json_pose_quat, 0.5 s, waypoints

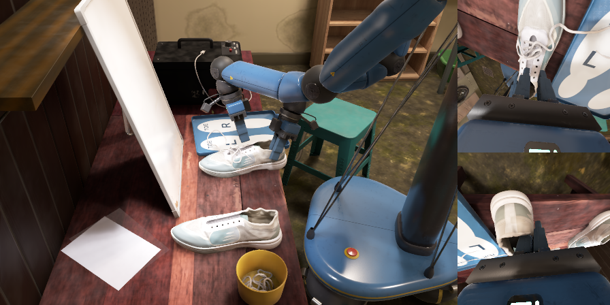R 383 72 57, 24 39 -89, -58 79 19, 9. L 483 63 102, -36 16 -92, 37 -88 -30, 19. Base. Camera 239 1090 825, 22 -77 -60, -96 -28 1
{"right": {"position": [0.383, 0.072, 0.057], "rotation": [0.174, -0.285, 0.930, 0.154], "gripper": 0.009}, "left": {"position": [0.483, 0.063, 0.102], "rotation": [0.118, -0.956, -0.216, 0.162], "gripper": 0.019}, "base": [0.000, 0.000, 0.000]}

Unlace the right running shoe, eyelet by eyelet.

{"right": {"position": [0.383, 0.071, 0.053], "rotation": [0.174, -0.285, 0.930, 0.151], "gripper": 0.000}, "left": {"position": [0.501, 0.072, 0.077], "rotation": [0.131, -0.951, -0.215, 0.179], "gripper": 0.010}}
